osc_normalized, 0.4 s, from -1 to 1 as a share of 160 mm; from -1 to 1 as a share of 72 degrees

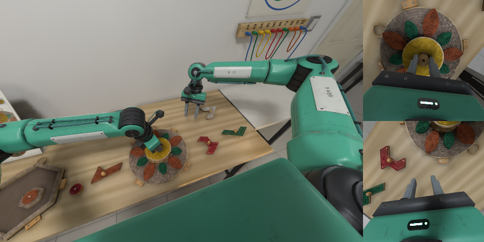R 520 -213 898, -28 21 -94, 59 81 0, 40. L 420 -14 862, 8 -23 -97, -93 -36 1, 29. Base. Camera 129 -26 1343, 62 -22 -75, -33 -94 0

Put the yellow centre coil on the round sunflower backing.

[0.000, 0.000, 0.000, 0.000, 0.000, 0.000, 0.28, -0.001, 0.000, -0.099, 0.000, 0.000, 0.000, 0.58, 0.000, 0.000, 0.000]
